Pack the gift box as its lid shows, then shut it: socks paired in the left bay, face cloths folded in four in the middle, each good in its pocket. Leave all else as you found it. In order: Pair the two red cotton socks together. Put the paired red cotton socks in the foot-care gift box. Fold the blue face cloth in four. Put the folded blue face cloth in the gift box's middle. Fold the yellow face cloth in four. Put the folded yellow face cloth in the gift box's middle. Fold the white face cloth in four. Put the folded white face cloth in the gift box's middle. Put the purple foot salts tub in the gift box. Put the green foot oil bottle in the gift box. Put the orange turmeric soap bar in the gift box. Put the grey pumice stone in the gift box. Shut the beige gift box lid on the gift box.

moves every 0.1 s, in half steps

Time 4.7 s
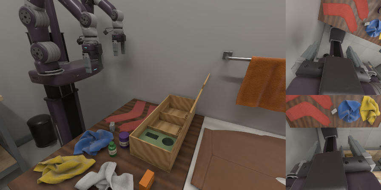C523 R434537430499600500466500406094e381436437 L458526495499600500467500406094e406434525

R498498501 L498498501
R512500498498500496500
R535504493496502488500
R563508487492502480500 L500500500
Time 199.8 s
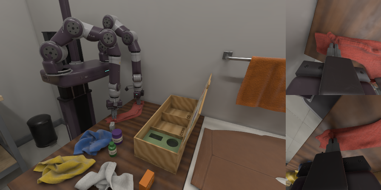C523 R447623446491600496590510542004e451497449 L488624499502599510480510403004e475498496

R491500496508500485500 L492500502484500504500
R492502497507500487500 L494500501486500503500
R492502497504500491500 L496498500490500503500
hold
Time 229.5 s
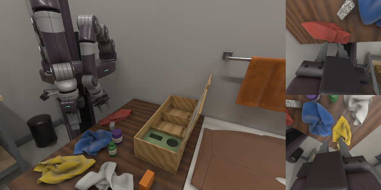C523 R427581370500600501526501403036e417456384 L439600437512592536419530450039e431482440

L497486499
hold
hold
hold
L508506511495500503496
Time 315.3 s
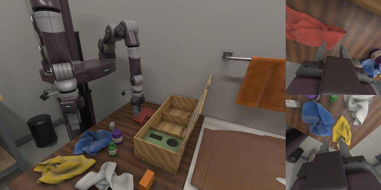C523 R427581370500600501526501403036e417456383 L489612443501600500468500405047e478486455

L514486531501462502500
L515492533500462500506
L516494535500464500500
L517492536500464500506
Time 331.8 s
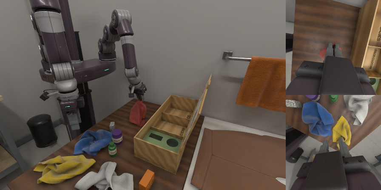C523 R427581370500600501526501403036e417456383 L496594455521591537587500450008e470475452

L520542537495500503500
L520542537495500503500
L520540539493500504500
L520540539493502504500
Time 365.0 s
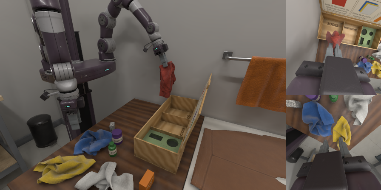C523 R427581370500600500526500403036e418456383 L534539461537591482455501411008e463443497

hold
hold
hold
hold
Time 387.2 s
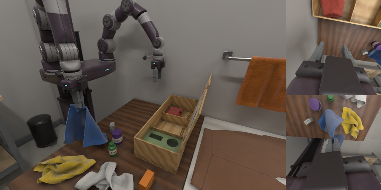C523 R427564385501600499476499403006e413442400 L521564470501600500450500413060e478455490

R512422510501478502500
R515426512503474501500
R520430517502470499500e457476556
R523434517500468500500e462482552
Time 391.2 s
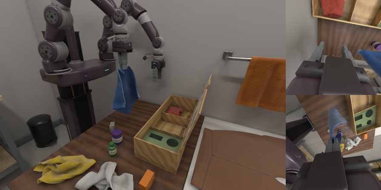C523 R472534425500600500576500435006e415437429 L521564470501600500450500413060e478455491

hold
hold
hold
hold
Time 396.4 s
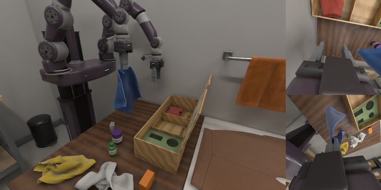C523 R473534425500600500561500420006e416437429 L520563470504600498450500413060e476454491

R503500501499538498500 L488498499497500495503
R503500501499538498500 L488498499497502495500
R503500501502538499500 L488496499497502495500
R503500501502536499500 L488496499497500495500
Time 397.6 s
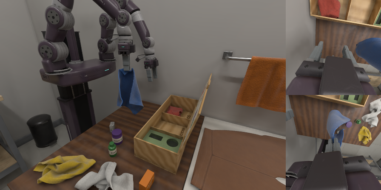C523 R476535425501600500482500402006e419439429 L514563469514599493449501414066e469450493

R504500503500538500500 L488496499497500495500
R504500503500538500500 L488496499495500496500
R503500501500536500500 L488498499
R503500501500538500500 L488498499497500495500
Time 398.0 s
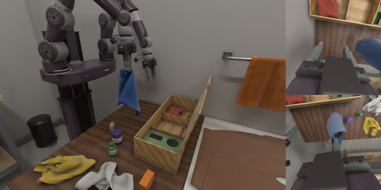C523 R477536426500600499457500410006e420439429 L512563469517598490449500414066e467449494

R503502501502538499500 L487498500497500495503
R505502502502538499500 L486498498496500493500
R505502502500536500500 L486498498497502495500
R506502503500536500500 L486498498495502496500
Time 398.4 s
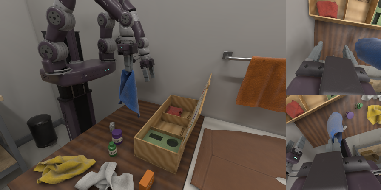C523 R479536426500600500434500425006e422440429 L509563469521597488449501414069e465448494

R506502503500538500500 L488498499495500496500
R507500501499538498500 L488500499496500493500
R507500501499536498500 L486500498496500493500
R505502502502536499500 L485500497495502494500
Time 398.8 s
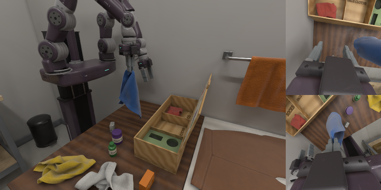C523 R481537426500600500416500446006e423441429 L507563468526595485449500414069e462447495

R505502502502536499500 L485500497495502494500
R505502502500538500500 L485500497496502493500
R506502503500538500490 L483500498496504493503
R506502503500538500500 L480504497495504491500
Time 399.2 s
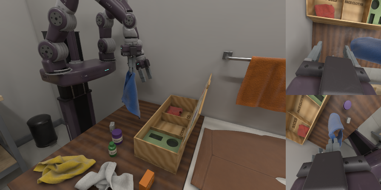C523 R483538427500600500404500471005e425442429 L504564468530594481447500415072e460447495

R505502502499536498500 L481504494494504492500e496502497
R505502502499538498500 L481504494494504492500e498502496
R505502502502540499500 L484502495494504492500e496502497
R505502502502538499500 L482504496495504491500e495506498
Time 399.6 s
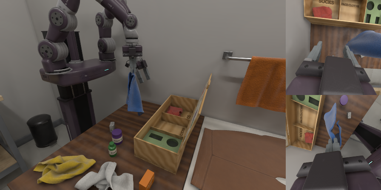C523 R484539427500600500400500498005e427442430 L501565467535591476444500417072e459447495

R507502501500538500500 L482504496495506491500e496506497
R506502503500538500500 L482506496494506492500e500506496
R506504503500538500500 L481506494493504490500
R506504503499538498500 L481506494493504490500
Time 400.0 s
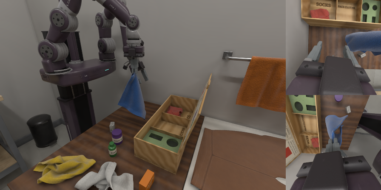C523 R486540427500600500403500525005e429444430 L498566466540587471441500419072e459449494

R506504503499538498500 L481506494494506492500
R507502505502538499500 L481506494494506492500
R507504505502536499500 L482504496494504492503
R508504503500536500500 L482506496494504492500
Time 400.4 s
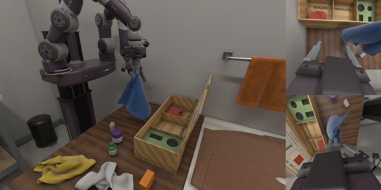C523 R488541428500600500413500550005e430445430 L495567465544583466439500421075e458451492

R506504503500538500500 L482506496493504490500
R506504503500538500500 L481506494493506490500
R506504503499536498500 L481504494491506491500
R506504503500536500500 L481506494492506493500
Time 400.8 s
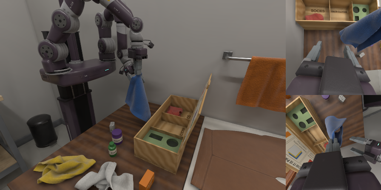C523 R490542429500600499430501571005e432446430 L491569464548578460436500423075e459454491

R507504505502538499500 L482506496494506492500
R507504505502540499500 L479506495494506492500
R506502503499538498500 L481504494494506492500
R504502503500528500500 L485502497495504494500
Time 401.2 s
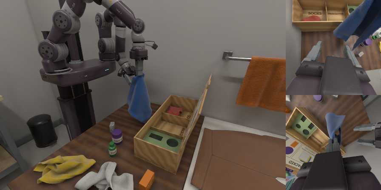C523 R492543430500600500452500588005e434448431 L488570463550573454433500426075e459458488

R501500502500518500500 L488502499495502496500
R500500500500510500500
hold
hold
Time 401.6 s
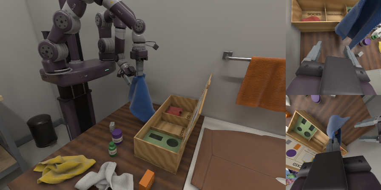C523 R493543430500600500457500590005e435448431 L487571463551572453432500426075e459460487

L497498499
hold
hold
hold
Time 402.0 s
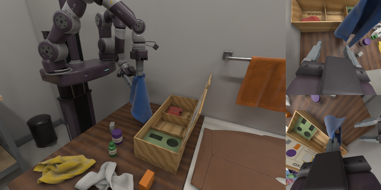C523 R493543430500600500457500590005e435448431 L487571462551572453432500426075e459460487

hold
hold
hold
hold
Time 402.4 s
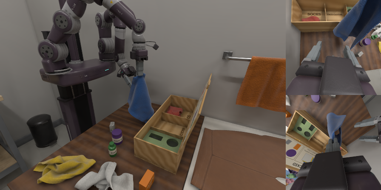C523 R493543430500600500457500590005e435448431 L487571462551572453432500426075e459460487

hold
hold
hold
hold
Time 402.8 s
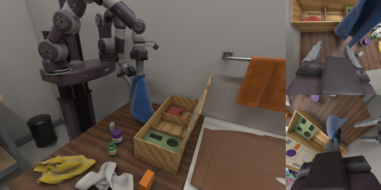C523 R493543430500600500457500590005e435448431 L487571462551572453432500426075e459460487

hold
hold
hold
hold
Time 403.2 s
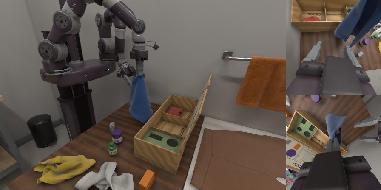C523 R493543430500600500457500590005e435448431 L487571462551572453432500426075e459460487

hold
hold
hold
hold
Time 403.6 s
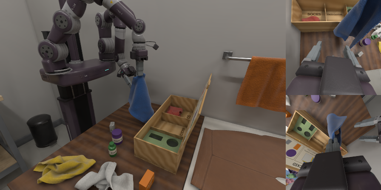C523 R493543430500600500457500590005e435448431 L487571462551572453432500426075e459460487

hold
hold
hold
hold
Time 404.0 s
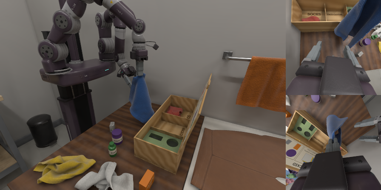C523 R493543430500600500457500590005e435448431 L487571462551572453432500426075e459460487

hold
hold
hold
hold
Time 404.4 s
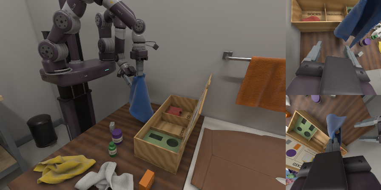C523 R493543430500600500457500590005e435448431 L487571462551572453432500426075e459460487

hold
hold
hold
hold
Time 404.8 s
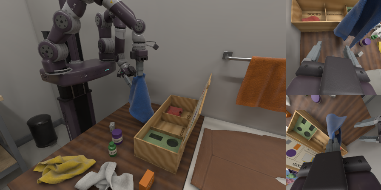C523 R493543430500600500457500590005e435448431 L487571462551572453432500426075e459460487

hold
hold
hold
hold
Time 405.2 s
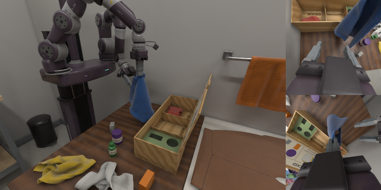C523 R493543430500600500457500590005e435448431 L487571462551572453432500426075e459460487

hold
hold
hold
hold
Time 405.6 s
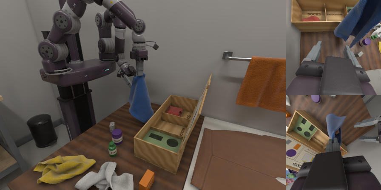C523 R493543430500600500457500590005e435448431 L487571462551572453432500426075e459460487

hold
hold
hold
hold
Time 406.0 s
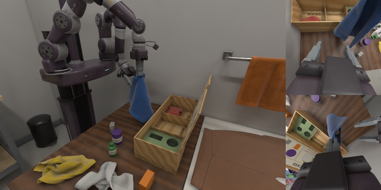C523 R493543430500600500457500590005e435448431 L487571462551572453432500426075e459460487

hold
hold
hold
hold
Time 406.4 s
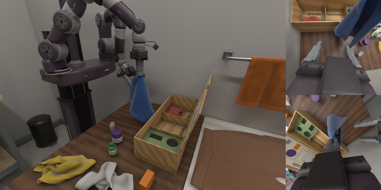C523 R493543430500600500457500590005e435448431 L487571462551572453432500426075e459460487

hold
hold
hold
hold
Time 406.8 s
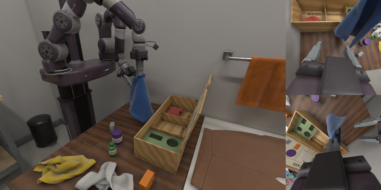C523 R493543430500600500457500590005e435448431 L487571462551572453432500426075e459460487

hold
hold
hold
hold
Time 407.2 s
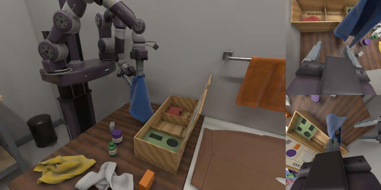C523 R493543430500600500457500590005e435448431 L487571462551572453432500426075e459460487

hold
hold
hold
hold
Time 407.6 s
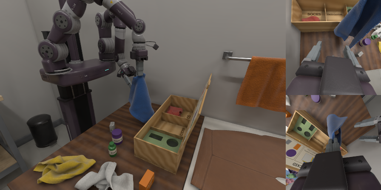C523 R493543430500600500457500590005e435448431 L487571462551572453432500426075e459460487

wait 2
L499504494499502498500
L502508486498504496497
L501512477496506497500
L501516472496506497495
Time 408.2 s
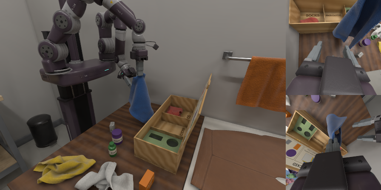C523 R493543430500600500457500590005e435448431 L487573460551571451430500428072e460462485

L502516470496506497500
L502516470496506497500
L502518470496506497500
L502516470495506496497
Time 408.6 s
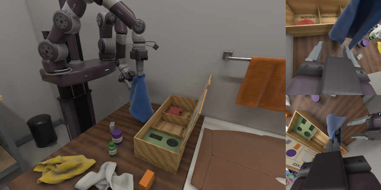C523 R493543430500600500457500590005e435448431 L489577453550569447428500431069e462468481

L501512477498506496500
L499508485499504498500
L498504492
hold
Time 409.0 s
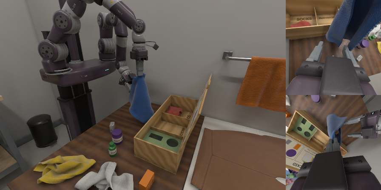C523 R493543430500600500457500590005e435448431 L489579449550567445426500433066e462471478

hold
hold
hold
hold
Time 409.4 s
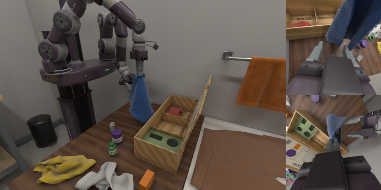C523 R493543430500600500457500590005e435448431 L489579449550567445426500433066e462471478

hold
hold
L495500496498502501500
L492502493
L491504491498502501500
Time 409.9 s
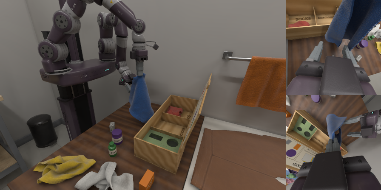C523 R493543430500600500457500590005e435448431 L489579449549567444425499434066e462472478

L493506488
L498510488500502500500
L502514487500502500500
R498498501 L509518486
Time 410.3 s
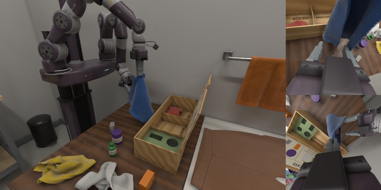C523 R493543430500600500457500590005e435448431 L488582446548567443424499435066e463474476

L510520485500500500496
L511518487
L512514489500500500483
L509508495
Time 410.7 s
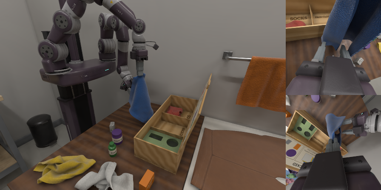C523 R493543430500600500457500590005e435448431 L491586443548567443424499435045e465478474

L504502500499498498483
L504498503
L503498505502498499484
L503498505
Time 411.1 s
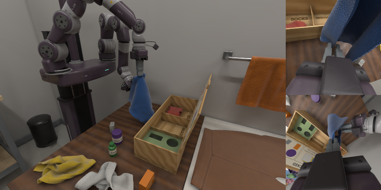C523 R493543430500600500457500590005e435448431 L493586444549567444425499434012e466479474

L503498505502500499488
L504498503
L502498504
hold
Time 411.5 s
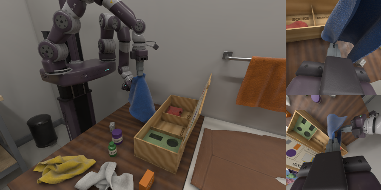C523 R493543430500600500457500590005e435448431 L494586444549567444425500434003e466478475

hold
hold
hold
hold
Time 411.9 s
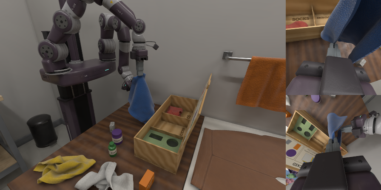C523 R493543430500600500457500590005e435448431 L494586445549567444425500434003e466478475

L496500497
hold
hold
hold
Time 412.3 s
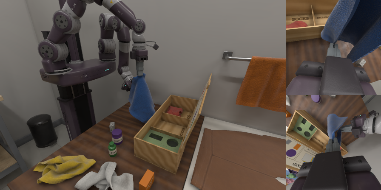C523 R493543430500600500457500590005e435448431 L493587444549567444425500434003e466479474

hold
hold
hold
hold
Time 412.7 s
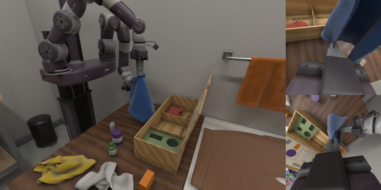C523 R493543430500600500457500590005e435448431 L493587444549567444425500434003e466479474

hold
hold
hold
R496500502500494500500 L501496506504500498500
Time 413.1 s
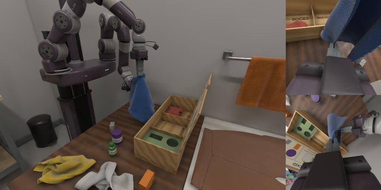C523 R493543430500600500457500590005e435448431 L493587444549567444425500434003e466479474

R495502503500488500500 L502492512510502497500
R491504505500480500500 L503488519516506496500
R489506506500474500500 L505486522519508497500
R489508506500470500500 L506488524520508496500
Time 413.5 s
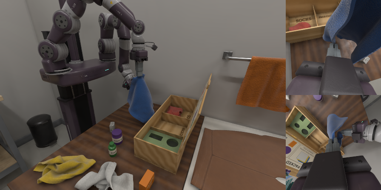C523 R492544431500600500445500584005e435448431 L494585448548571449423508437003e466474477

R491508505500470500500 L507488526520510496500
R491508505500470500500 L505488527520510496500
R491506505500470500500 L506486524519510497500
R491506505502470499500 L504486525520510499500
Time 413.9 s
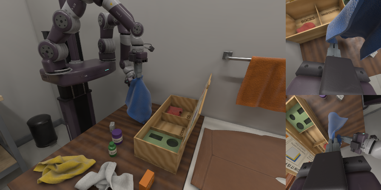C523 R490546432500600500428500570005e435448432 L496582453546577456419518445003e466469480

R491506505502472499500 L506484524519512497500
R489508506500472500500 L504486525519512497500
R489508506499470498500 L503484523520512499500
R488510507499470498500 L501484524521514500500
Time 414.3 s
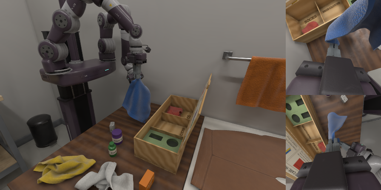C523 R489548433500600500415500553005e434448432 L497580458544582463414525455003e466463484

R485510506500472500500 L499482523522516502500
R484510508500476500500 L498482522522518502500
R484512508500476500500 L498482522522518504500
R482512509500474500500 L498482522521518505500
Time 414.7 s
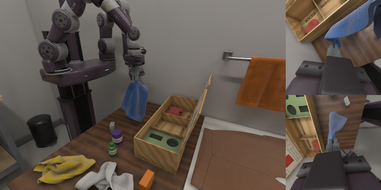C523 R486551434500600500407500536005e434448433 L497576463538588471409529471003e464457488

R482512509500474500500 L496482522522520507500
R482512509500474500500 L496480522522520507500
R484512508500474500500 L496478522520520508500
R484512508500474500500 L496480522520522508500
